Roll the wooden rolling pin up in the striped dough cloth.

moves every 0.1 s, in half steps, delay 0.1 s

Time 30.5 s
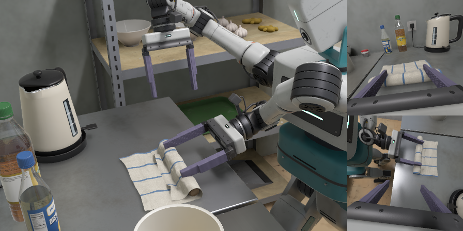C528 R491631524511594468405500468110e513603605 L488654474408525469468500595126e561590437

L437512480e488534471
L424514474e486540473
L416516471e489532485
L412516471e489538483
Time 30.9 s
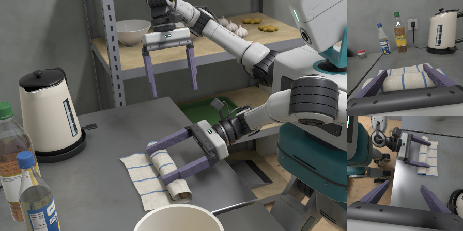C528 R491631524511594468405500468110e513603605 L475655469408525469468500595126e559596433

L414518471e485554481
L420518473e487544491
L430514476e488542497
L449510485e492540492
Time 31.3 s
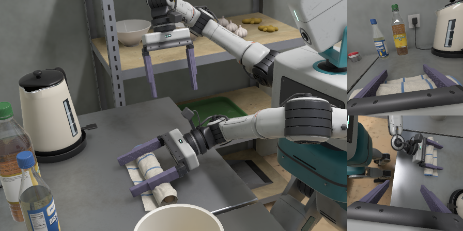C528 R491631524511594468405500468110e513603605 L456658463409526469467500595126e556605430

L467506490e496528492
L480492493
L490480497
L512476503
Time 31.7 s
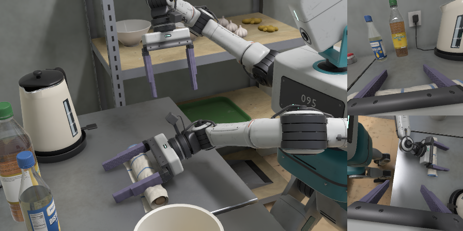C528 R491631524511594468405500468110e513603605 L448658460409527469468500595126e555610429

L539482514
L563482520
L578482526
L569482522
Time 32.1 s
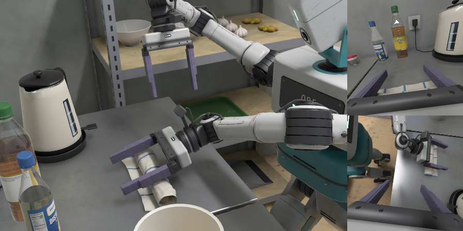C528 R491631524511594468405500468110e513603605 L456654463408526469468500595126e557606427

L551490515
L529506510
L512520505
L504518502
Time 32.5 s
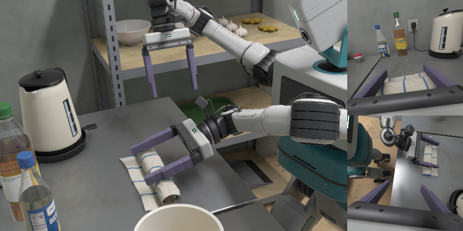C528 R491631524511594468405500468110e513603605 L468652466408526469468500595126e558602426

hold
hold
hold
L508500504
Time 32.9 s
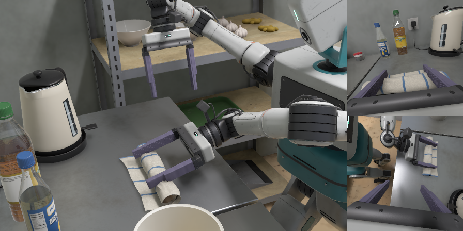C528 R491631524511594468405500468110e513603605 L468654467409526469468500595126e558604426

L514502505
L510502503
L504502502
hold
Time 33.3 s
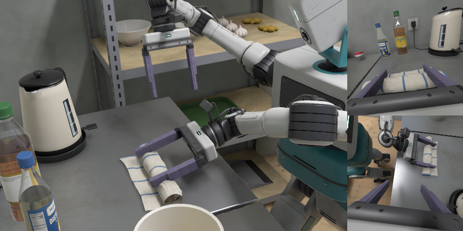C528 R491631524511594468405500468110e513603605 L470654467408526469468500595126e558603426

hold
L488504495
L471508490
L451510483e496508504
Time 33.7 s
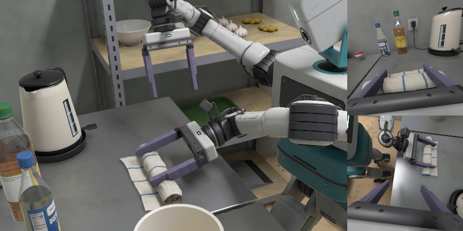C528 R491631524511594468405500468110e513603605 L469654467408526469468500595126e558604426

L433512480
L420514475
L414516471
L416514473
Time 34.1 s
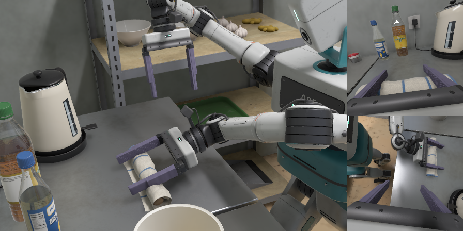C528 R491631524511594468405500468110e513603605 L458656463409526469468500595126e556607428

L425514476
L445512483
L467508490
L486504495
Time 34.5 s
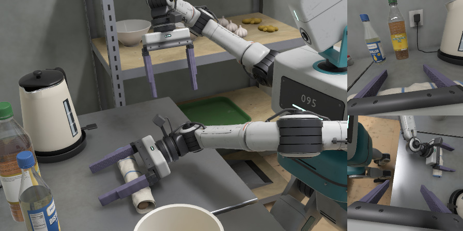C528 R491631524511594468405500468110e513603605 L440659457409526469467500595126e554614432

L496502498
hold
hold
L498498500
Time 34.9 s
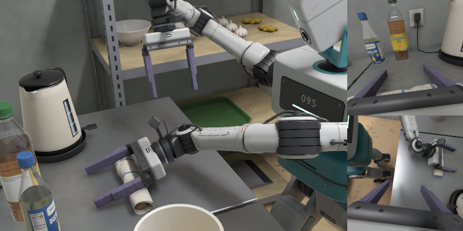C528 R491631524511594468405500468110e513603605 L438659457409526469468500595126e554615432

L498494500
L500484500
L506470502
L522454507
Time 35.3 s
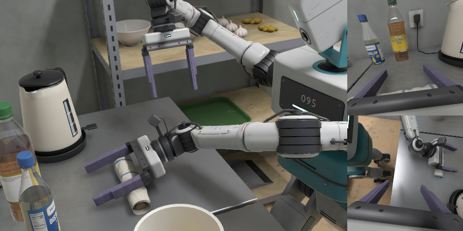C528 R491631524511594468405500468110e513603605 L438657457409526469468500595126e554614432

L539444514
L559448519
L573458524
L576464526
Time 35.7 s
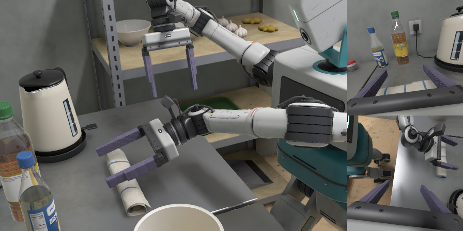C528 R491631524511594467405500468110e513603605 L449646460408526469468500595126e557605428

L569470522
L553478517
L533486510
L514496505
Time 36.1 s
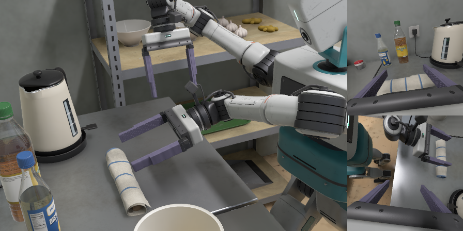C528 R491631524511594467405500468110e513603605 L462640465408526469468500595126e561598425

hold
hold
L500500500
hold
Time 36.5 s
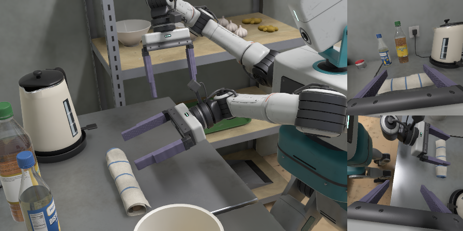C528 R491631524511594468405500468110e513603605 L463639465409526469468500595126e561597425

hold
hold
hold
hold
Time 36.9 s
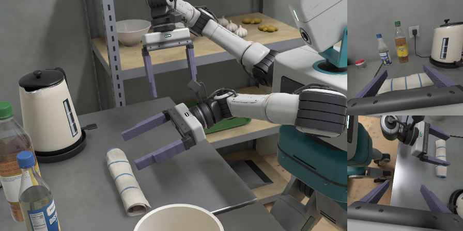C528 R491631524511594468405500468110e513603605 L463639465409526469468500595126e561597425

done
